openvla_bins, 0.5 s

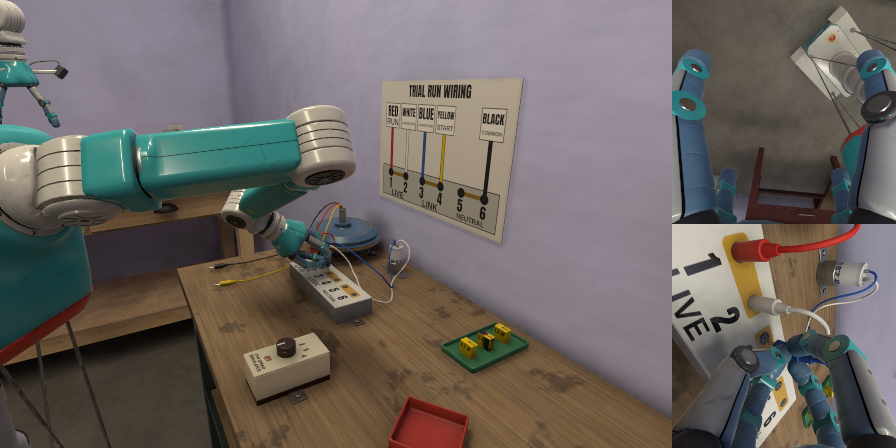R -30 78 893, 72 52 45, 65 -29 -70, 1, tips 0 -1 121, 12 0 122, 0 13 122, -7 0 123. L -691 -226 895, 1 95 33, 99 4 -14, 126, tips 0 73 123, 73 0 123, 0 -73 123, -73 0 123. Base. Camera 443, -1 -94 -33

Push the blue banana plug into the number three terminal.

131 136 131 128 128 128 0 128 128 128 128 128 128 127 127 127 128 128 128 128 128 128 128 128 128 255 128 128 128 128 128 128 128 128 128 128 128 128 128 128 128
